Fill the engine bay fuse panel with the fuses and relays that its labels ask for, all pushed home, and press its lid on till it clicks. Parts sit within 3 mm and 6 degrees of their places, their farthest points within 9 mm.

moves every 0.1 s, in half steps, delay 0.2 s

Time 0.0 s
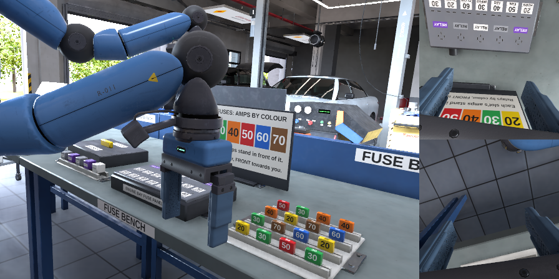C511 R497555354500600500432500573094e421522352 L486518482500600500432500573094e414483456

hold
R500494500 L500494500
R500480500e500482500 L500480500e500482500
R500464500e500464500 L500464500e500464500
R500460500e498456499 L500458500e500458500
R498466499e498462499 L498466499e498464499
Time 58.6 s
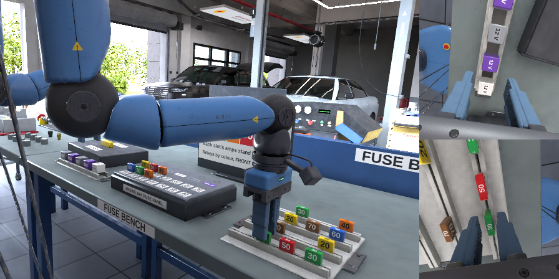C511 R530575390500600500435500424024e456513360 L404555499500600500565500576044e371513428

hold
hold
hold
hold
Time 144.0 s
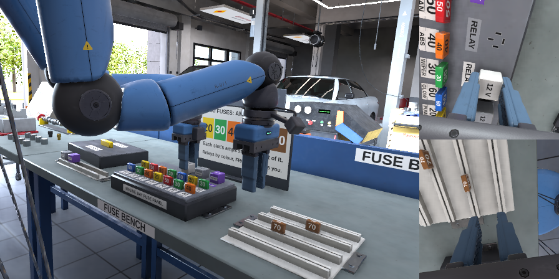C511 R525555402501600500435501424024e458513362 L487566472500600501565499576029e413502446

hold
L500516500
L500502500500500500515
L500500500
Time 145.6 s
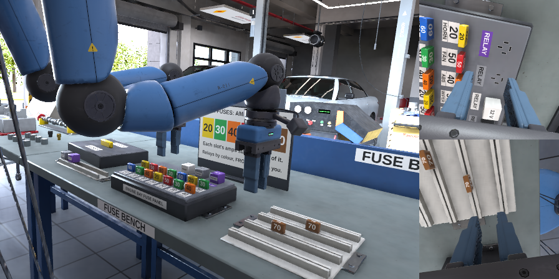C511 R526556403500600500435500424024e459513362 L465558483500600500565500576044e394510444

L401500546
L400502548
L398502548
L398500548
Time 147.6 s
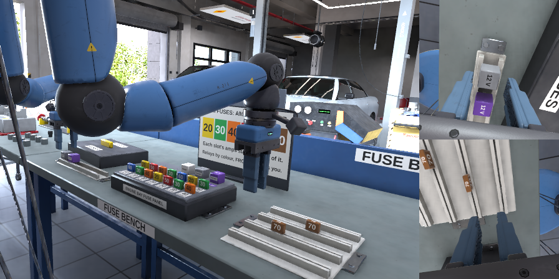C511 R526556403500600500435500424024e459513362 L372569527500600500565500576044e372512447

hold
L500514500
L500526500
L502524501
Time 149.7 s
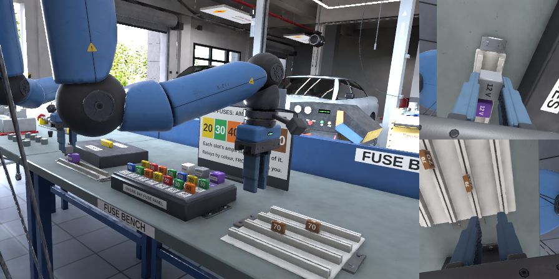C511 R526556403500600500435500424024e459513362 L375565526500600500565500576029e373512445

L591468462
L596482459
L596492457
L596496459
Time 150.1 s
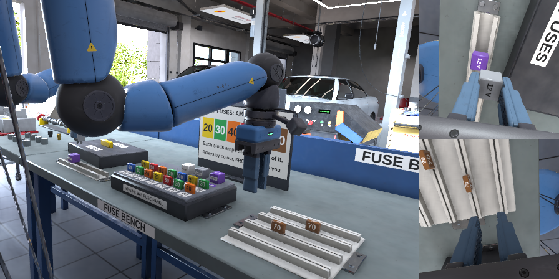C511 R526556403500600500435500424024e459513362 L392555518500600500565500576029e375512441

L596500459
L598500458
L598500458
L598500458
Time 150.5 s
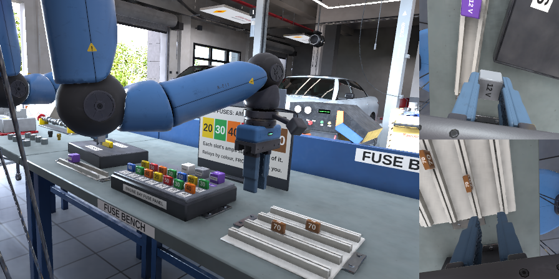C511 R526556403500600500435500424024e459513362 L413554509500600500565500576029e377512440

L598500458
L598500460
L598500460
L598500458
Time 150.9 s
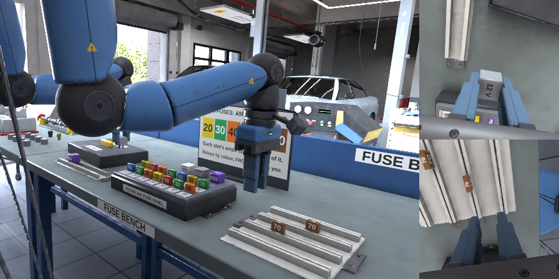C511 R526556403500600500435500424024e459513362 L434554500500600500565500576029e383512442

L598500458
L598500458
L596502459
L593508460
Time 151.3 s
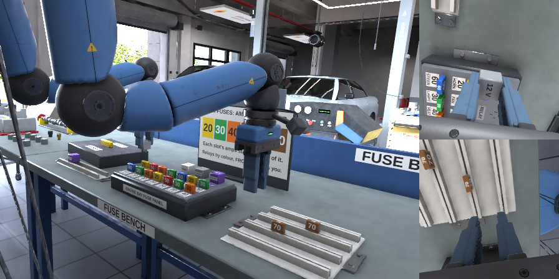C511 R526556403500600500435500424024e459513362 L455554491500600500565500576029e393509445

L577518467
L557528474
L531528485
L509522496
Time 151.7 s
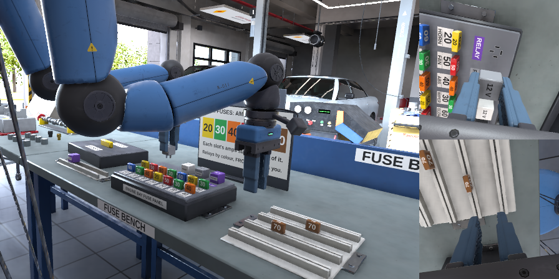C511 R526556403500600500435500424024e459513362 L474557483499600500565500576029e404506447

L499512502
L498504501
hold
hold
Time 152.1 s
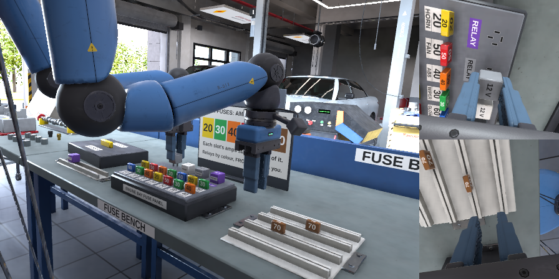C511 R526556403500600500435500424024e459513362 L476562482500600500565500576029e404506447

L501504498
L501508498
L501510498
L500508500
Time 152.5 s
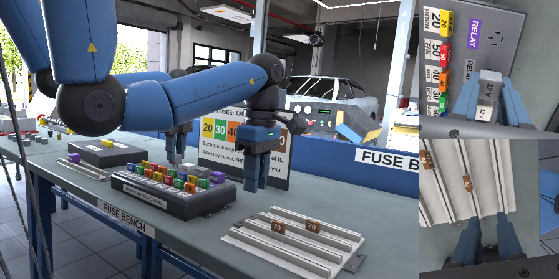C511 R526556403500600500435500424024e459513362 L476563482500600500565500576029e404506447

L500510500
L500514500
L500518500
L500526500
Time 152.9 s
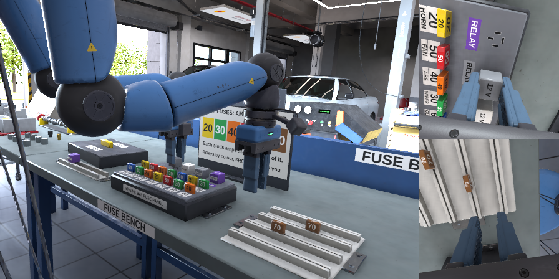C511 R526556403500600500435500424024e459513362 L476565482500600500565500576029e404506447

L500534500
L500540500
L500540500
L500540500
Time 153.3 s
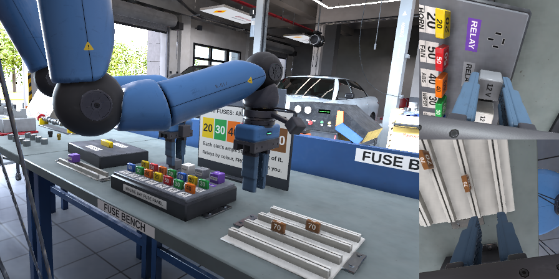C511 R525555402501600500435501424024e458512362 L476566482500600501565499576029e405505447

hold
hold
L500516500
L500502500500500500515
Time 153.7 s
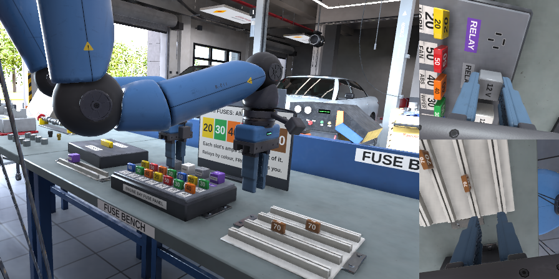C511 R525556402500600500435500424024e458513362 L476567482500600500565500576029e405505447

L500498500
hold
hold
hold
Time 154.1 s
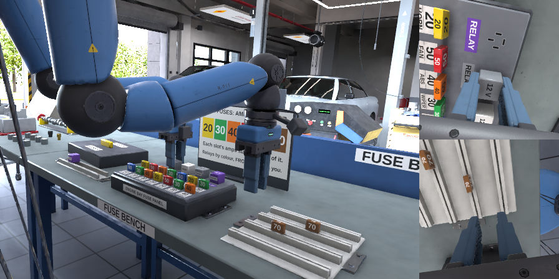C511 R526556403500600500435500424024e459513362 L476567482500600500565500576034e404506446

hold
L500496500
L498482501
L491466504
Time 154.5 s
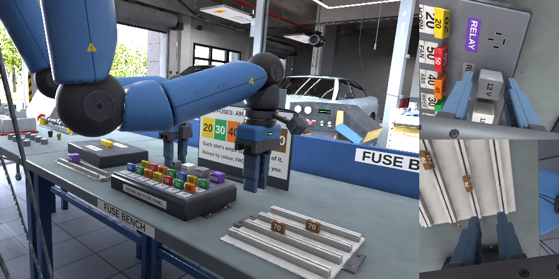C511 R526556403500600500435500424024e459513362 L476566482500600500565500576044e404506446

L461464515
L429472525
L408482534
L399492539
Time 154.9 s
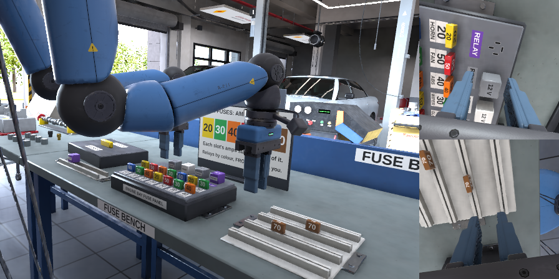C511 R526556403500600500435500424024e459513362 L468559485500600500565500576044e398508446

L397498539
L397500539
L399500539
L399502537
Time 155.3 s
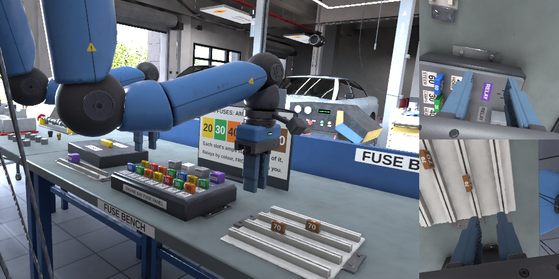C511 R526556403500600500435500424024e459513362 L446558494501600500565500576044e385511442

L399502539
L399500539
L398500541
L398502541
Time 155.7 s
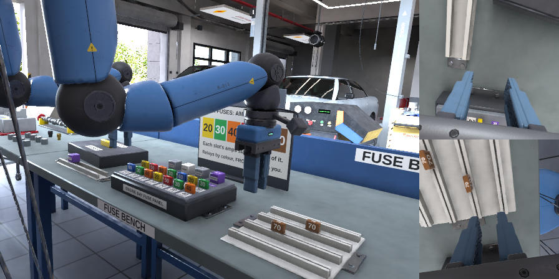C511 R526556403500600500435500424024e459513362 L423558502501600500565500576044e377513438

L399502539
L399504539
L398512541
L402520540
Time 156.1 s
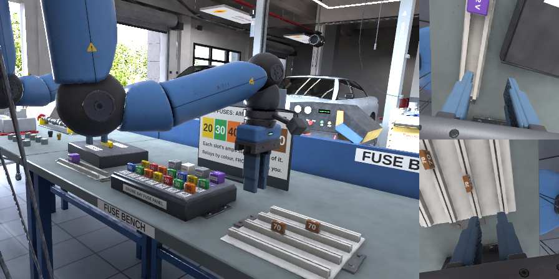C511 R526556403500600500435500424024e459513362 L401558511501600500565500576044e374513436

L421534531
L444544523
L472540513
L493528504
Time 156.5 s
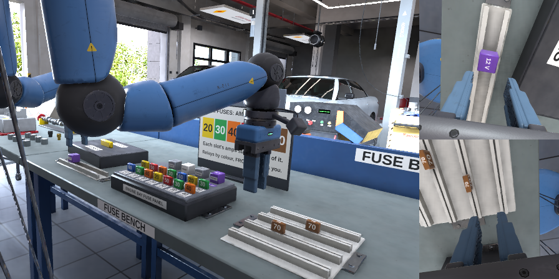C511 R526556403500600500435500424024e459513362 L384565517501600500565500576044e373513438

L500516500
L500506500500500500500
hold
hold
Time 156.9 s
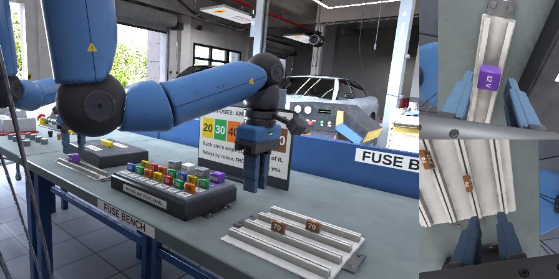C511 R526556403500600500435500424024e459513362 L383570518500600500565500576044e373513438

L500512500
L502526499
L502524499
L500514500500500500460
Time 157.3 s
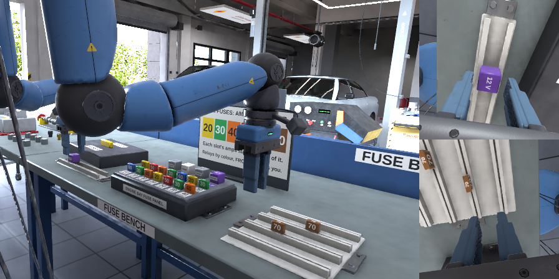C511 R526556403500600500435500424024e459513362 L383572518500600500565500576044e373513438

L500508500500500500460
L500506500500500500460
hold
L498500499500500500460
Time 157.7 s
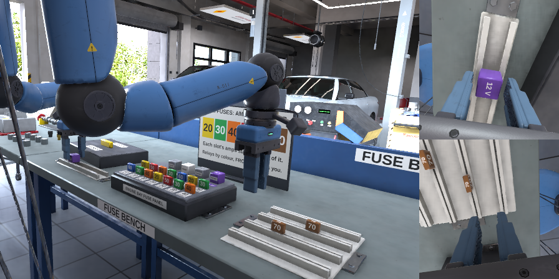C511 R526556403500600500435500424024e459513362 L383575518500600500565500576041e373513439

hold
L500500500
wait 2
L500480500
L502458499
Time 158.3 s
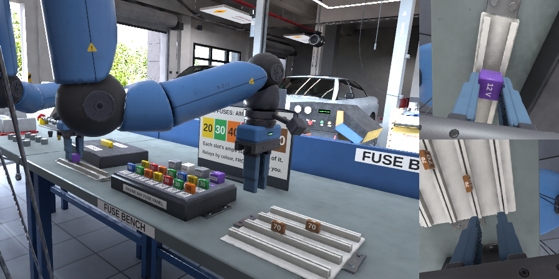C511 R526556403500600500435500424024e459513362 L383575518500600500565500576029e373513439

L520434493
L543420485
L571432475
L591454468
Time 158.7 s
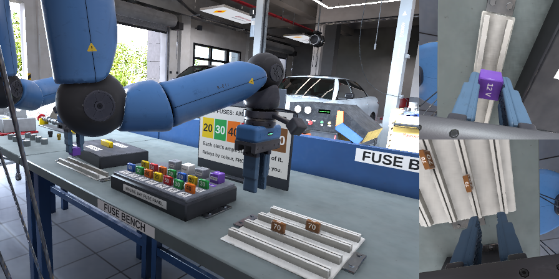C511 R526556403500600500435500424024e459513362 L386564517500600500565500576029e374513438

L602474467
L606486466
L609494465
L609498465
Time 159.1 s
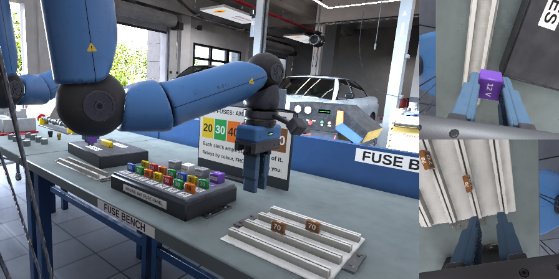C511 R526556403500600500435500424024e459513362 L406555510500600500565500576029e376513438

L609500465
L609500465
L611500465
L611500465
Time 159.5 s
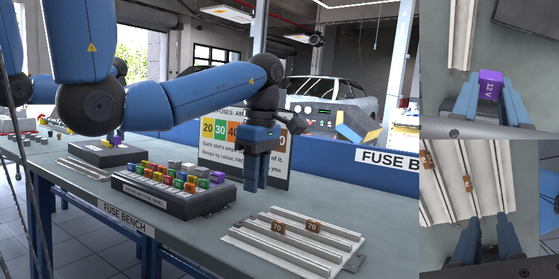C511 R526556403500600500435500424024e459513362 L429554503500600500565500576029e382512442

L609502465
L606506466
L593516471
L573526476
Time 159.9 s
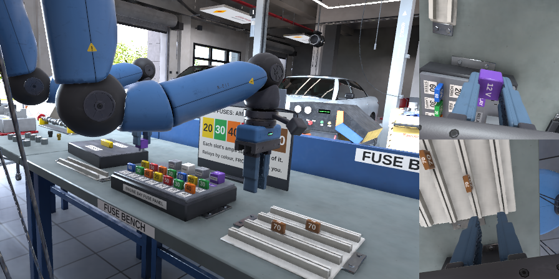C511 R526556403500600500435500424024e459513362 L453555495500600500565500576029e393509446

L541530486
L514528495
L500516500
L498504499
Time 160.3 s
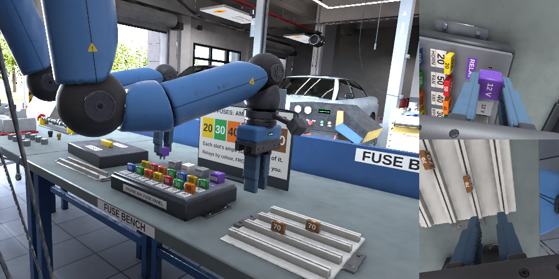C511 R526556403500600500435500424024e459513362 L466560491500600500565500576029e399508448

hold
hold
L501504498
L501508498
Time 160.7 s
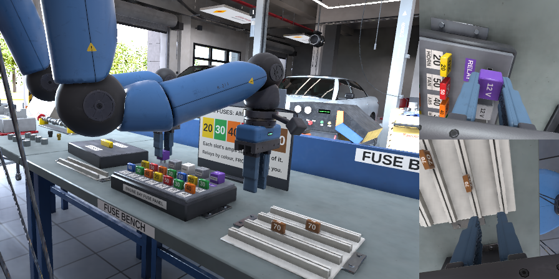C511 R526556403500600500435500424024e459513362 L466562491500600500565500576029e398508448

L500510500
L500510500
L500510500
L500514500
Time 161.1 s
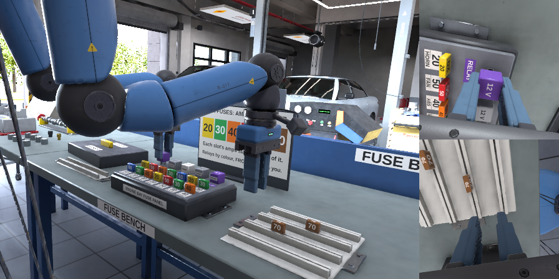C511 R526556403500600500435500424024e459513362 L466564490500600500565500576029e398508448

L500520500
L500526500
L500532500
L500538500500500500500
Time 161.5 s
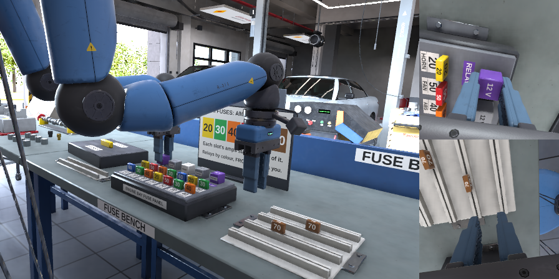C511 R526556402500600500435500424024e459513362 L466566491500600500565500576029e399507448

L500534500
hold
hold
L500516500
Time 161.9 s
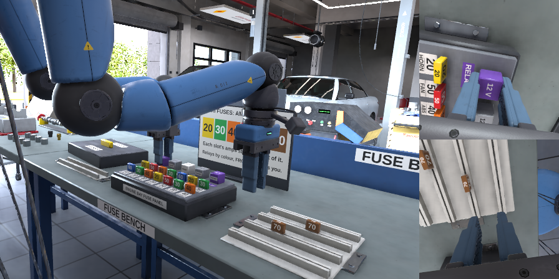C511 R525555402501600500435501424024e458513362 L466567491500600500565500576029e399507448

L500502500500500500515
L500498500
hold
hold
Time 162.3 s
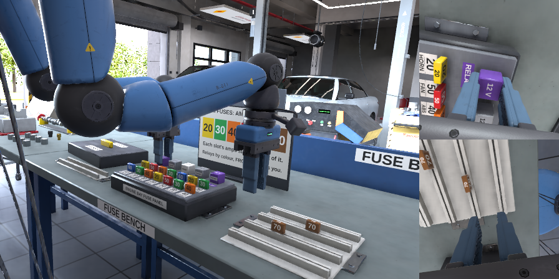C511 R526556403500600500435500424024e459513362 L466567491500600500565500576029e398508447

hold
hold
hold
hold
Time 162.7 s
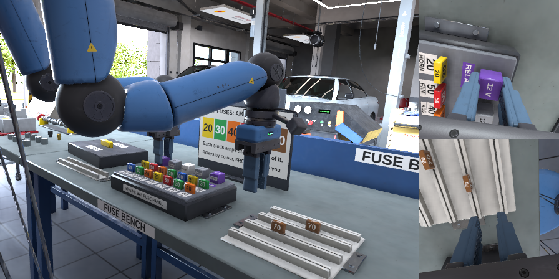C511 R526556403500600500435500424024e459513362 L466567491500600500565500576041e398508448

L500498500500500500516
L498482499
L493466504
L474464526
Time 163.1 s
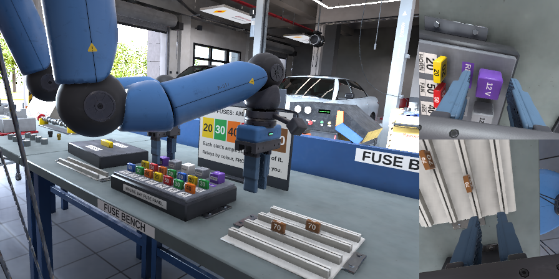C511 R526556403500600500435500424024e459513362 L466566491500600500565500576060e398508447

L452470549500502500500
L436482564
L428492570500502500500
L427498574
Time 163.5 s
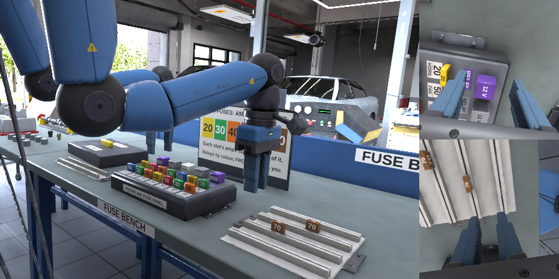C511 R526556403500600500435500424024e459513362 L459559498501600500566499576060e395508449

L426498576501504502500
L427498574
L427500574500502500500
L427500574500502500500
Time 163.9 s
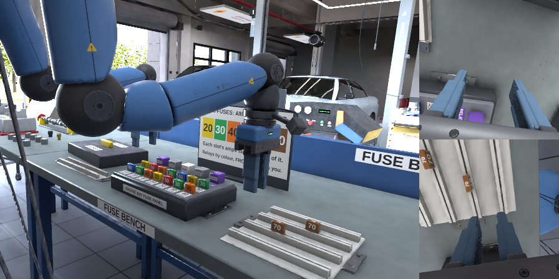C511 R526556403500600500435500424024e459513362 L442558514500600500567500574060e391508454

L427500574502504501500
L427500574
L427500574500502500500
L427498574
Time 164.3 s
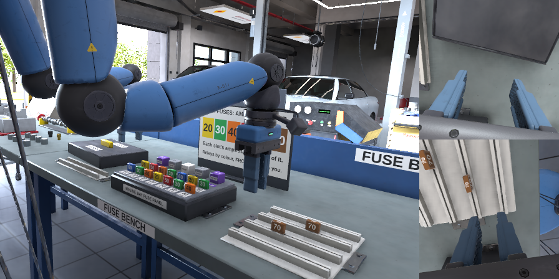C511 R526556403500600500435500424024e459513362 L426558531501600500569500573060e388506461

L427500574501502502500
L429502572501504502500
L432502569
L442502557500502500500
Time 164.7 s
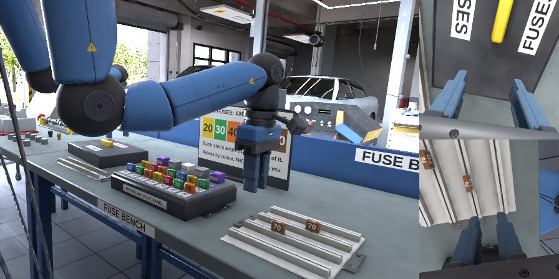C511 R526556403500600500435500424024e459513362 L410558547500600500570500571060e385502473

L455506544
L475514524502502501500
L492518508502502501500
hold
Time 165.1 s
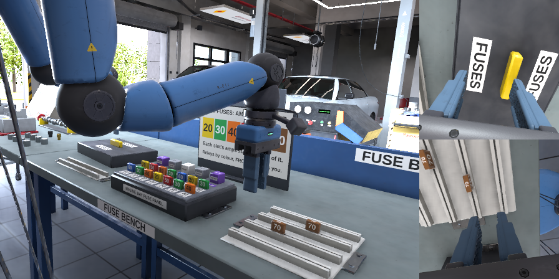C511 R526556403500600500435500424024e459513362 L398560559501600499571500570060e382498481

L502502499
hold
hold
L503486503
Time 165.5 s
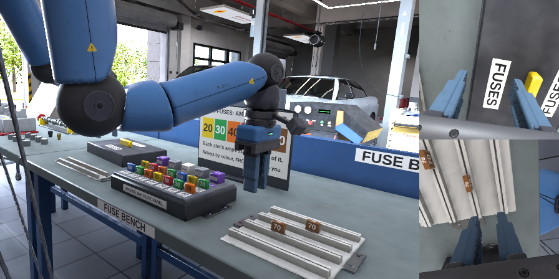C511 R526556403500600500435500424024e459513362 L398562559500600500572500570060e382498481

L513476506
L539482518
L564494531
L572500533
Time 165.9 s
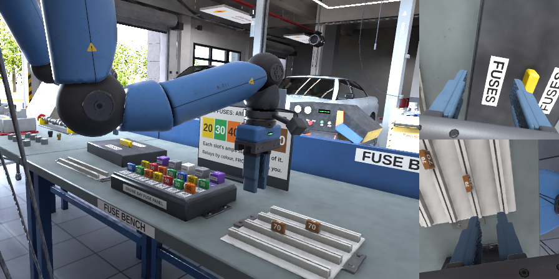C511 R526556403500600500435500424024e459513362 L400559560500600500572500570060e384496483

L565504529
L539512518
L513518506
L498512499
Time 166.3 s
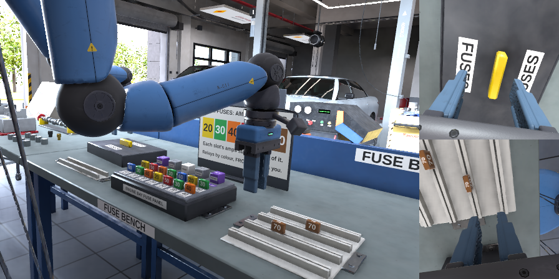C511 R526556403500600500435500424024e459513362 L415560567500600500572500570060e392487492

L498502499
hold
hold
L500512500
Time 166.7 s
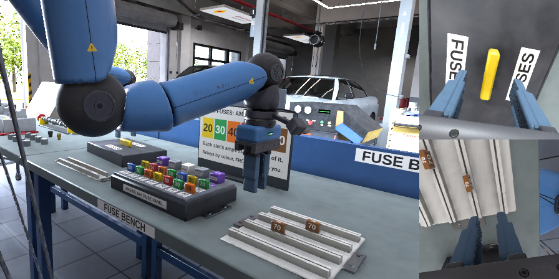C511 R526556403500600500435500424024e459513362 L415562567500600500572500570060e392486492

L500526500
L500532500
L500532500
L498524499
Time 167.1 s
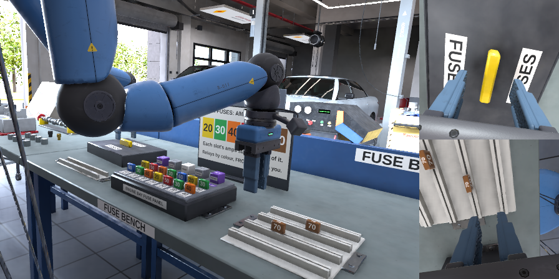C511 R526556403500600500435500424024e459513362 L415566567500600500572500570060e392485494

L500512500500500500460
L501506498500500500460
L500504500500500500460
L500502500500500500460
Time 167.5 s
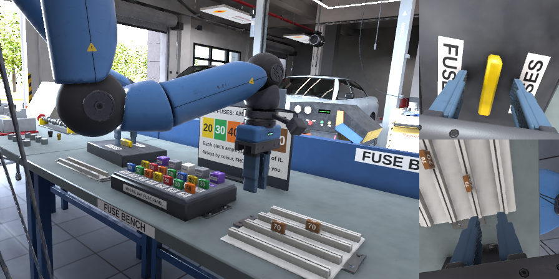C511 R526556403500600500435500424024e459513362 L415570567500600500572500570060e393482496

L500498500500500500460
hold
hold
hold
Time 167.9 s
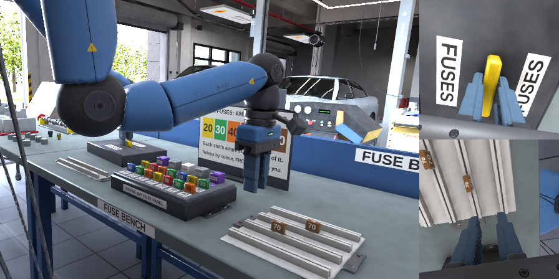C511 R526556403500600500435500424024e459513362 L415571567500600500572500570016e393482496

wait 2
L500478500
L501452498
L505428489
L509412473
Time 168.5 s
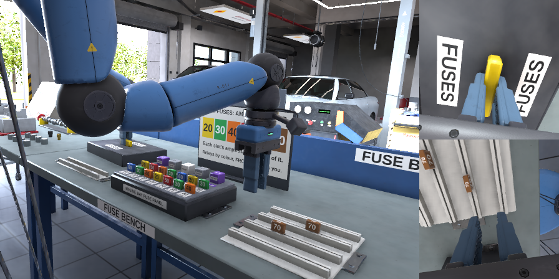C511 R526556403500600500435500424024e459513362 L415568567500600500572500570015e392485494

L517416451
L528430427500498500500
L536454410
L540474403500498500500
